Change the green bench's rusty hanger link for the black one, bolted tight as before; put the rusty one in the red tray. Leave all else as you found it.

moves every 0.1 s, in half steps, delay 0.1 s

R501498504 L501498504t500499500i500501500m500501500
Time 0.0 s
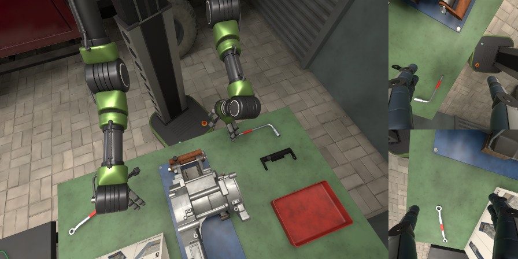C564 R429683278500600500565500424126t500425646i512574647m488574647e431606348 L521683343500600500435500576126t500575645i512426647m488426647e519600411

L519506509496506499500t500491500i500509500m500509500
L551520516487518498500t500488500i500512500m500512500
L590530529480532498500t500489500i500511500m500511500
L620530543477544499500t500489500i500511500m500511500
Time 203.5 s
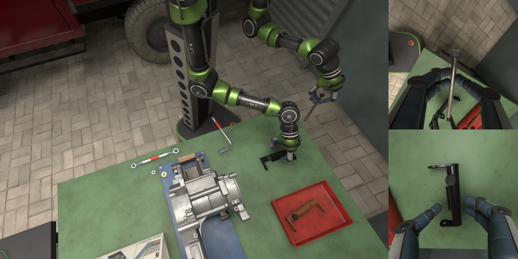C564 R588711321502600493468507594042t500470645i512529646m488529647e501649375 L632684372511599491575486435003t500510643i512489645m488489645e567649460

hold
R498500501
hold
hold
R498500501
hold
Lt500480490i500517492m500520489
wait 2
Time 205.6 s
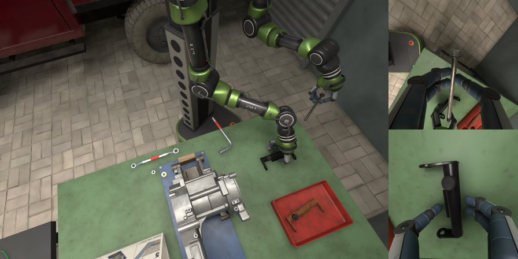C564 R588720321503600493469507595042t500470645i512529646m488529647e503649374 L632684372511599491575486435003t500510643i512489645m488490645e567649460

hold
R498508501
Ri500501501
hold
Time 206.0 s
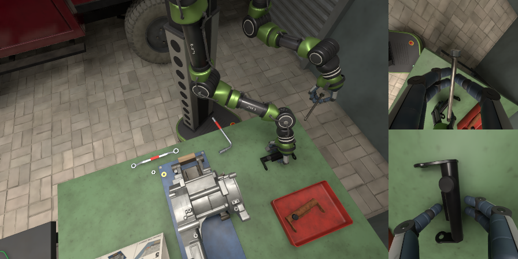C564 R588722321503600493470507595042t500470645i512528646m488528646e504648374 L632684373511599491575486435003t500510643i512489645m488490645e567649460

Rm500501501
hold
R498506501t500505500i500496501m500496501
R498502501
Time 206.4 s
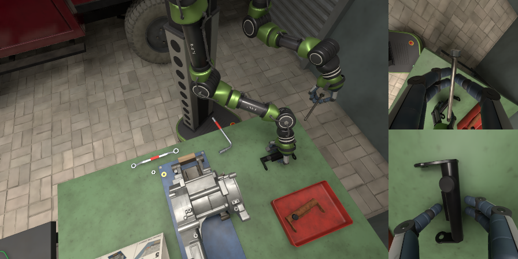C564 R588722321502600494469507595042t500470645i512529646m488529646e504648374 L632684372511599491575486435003t500510643i512489645m488490645e567649460

R498500501
Rt500505500i500495500m500495500
Ri500495500m500495500
Rt500501500i500499500m500499500
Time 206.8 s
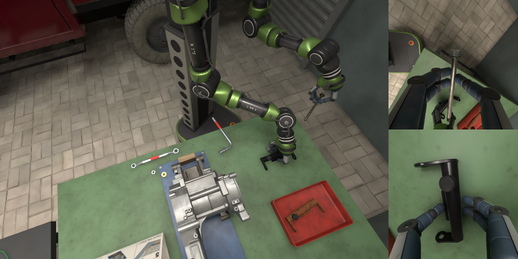C564 R588722321502600494470507595032t500476645i512525647m488525647e504648374 L632684372511599491575486435003t500510643i512489645m488490645e567649460

Rt500507498i500494499m500494499
Rt500515495i500488497m500488497
Rt500520492i500483495m500483495
Rt500514494i500488496m500488496
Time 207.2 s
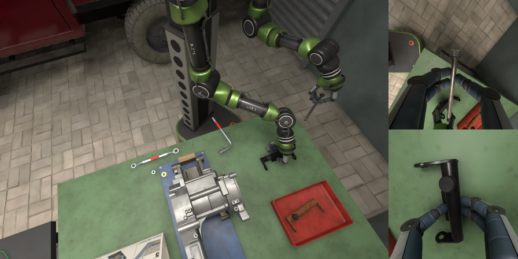C564 R588722321503600493470507595022t500481644i512520646m488520646e503649374 L632684372511599491575486435003t500510643i512489645m488490645e567649460

Rt500514495
Rt500521491i500483494m500483494
Rt500524489i500481493m500480493
Rt500525488i500479492m500479492
Rt500526487m500478492
hold
R498498501500500500500
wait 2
R498492501
R498486501
R498474501
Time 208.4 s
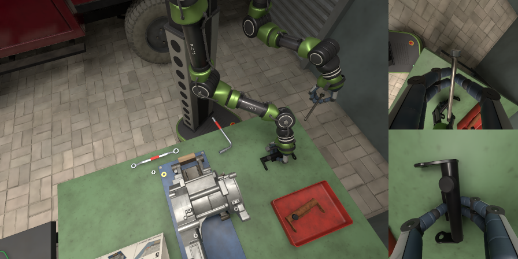C564 R588722321503600493469508595021t500481644i512519646m488520646e503649374 L632684372511599491575486435003t500510643i512489645m488490645e567649460

R500460500
R500444500
R499426503
R499414503
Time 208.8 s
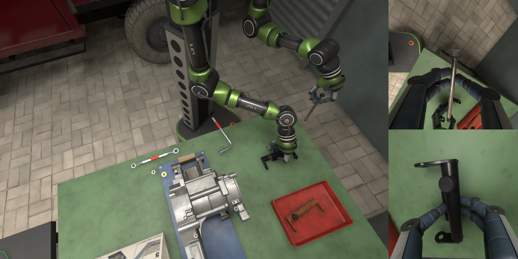C564 R588717321503600493469508595021t500481644i512519646m488519646e502649375 L632684372511599491575486435003t500510643i512489645m488490645e567649460

R499408503
R499412503
R499418503
R499430503
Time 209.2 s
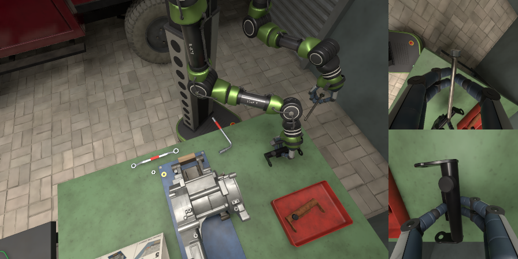C564 R588704321503600493469508595021t500481644i512519646m488519646e501649375 L632684372511599491575486435003t500510643i512489645m488490645e567649460

R501442502
R501462502
R500478500
hold
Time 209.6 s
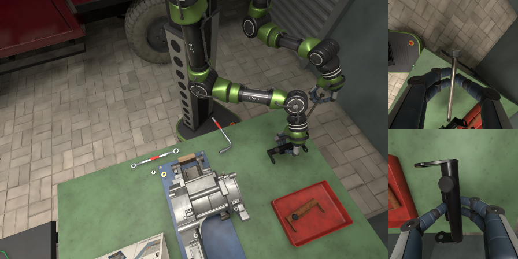C564 R588694321503600493469508595021t500481644i512519646m488519646e501649375 L632684372511599491575486435003t500510643i512489645m488490645e567649460

hold
hold
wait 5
R486488521495486497500
R471480542490470495500
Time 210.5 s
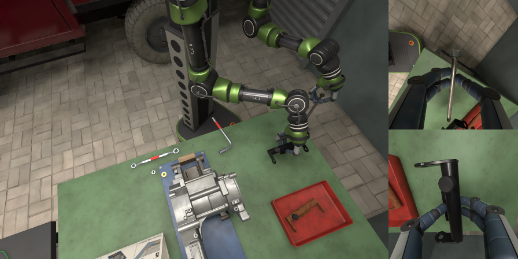C564 R588693321503600493469507595021t500481644i512519646m488519646e502649375 L632684372511599491575486435003t500510643i512489645m488490645e567649460

R454472567484452490500
R445466580482442489500
R444464582481438487500
R448466577484442488500
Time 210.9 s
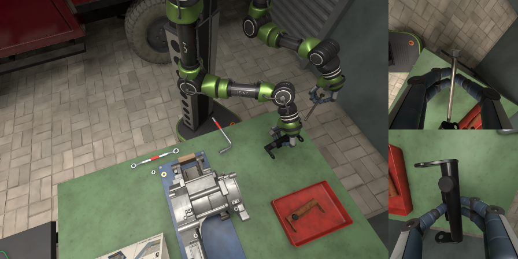C564 R582690329509599487450516585021t500481644i512519646m488519646e488649380 L632684372511599491575486435003t500510643i512489645m488490645e567649460

R459472563486452490500
R469478547489464493500
R480484529494476495500
R490490516497488497500
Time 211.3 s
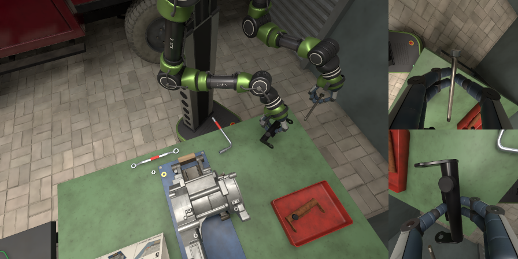C564 R575686340519597482429526565021t500481644i512519646m488519646e469646385 L632684372511599491575486435003t500510643i512489645m488490645e567649460

hold
hold
hold
hold
hold
